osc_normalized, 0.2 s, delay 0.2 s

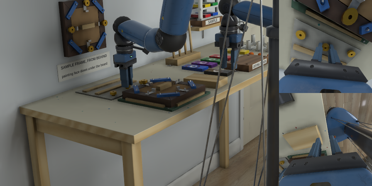R 239 -140 85, 0 0 -100, -99 -17 0, 32. L 519 137 30, 0 0 -100, -40 92 0, 23. Base. Camera -863 1221 500, 74 -61 -28, -65 -76 -6

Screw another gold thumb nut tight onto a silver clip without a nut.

[0.000, 0.000, 0.000, 0.000, 0.000, 0.000, 0.32, -0.068, 0.021, 0.147, 0.000, 0.004, 0.214, 1.00, 0.000, 0.000, 0.000]
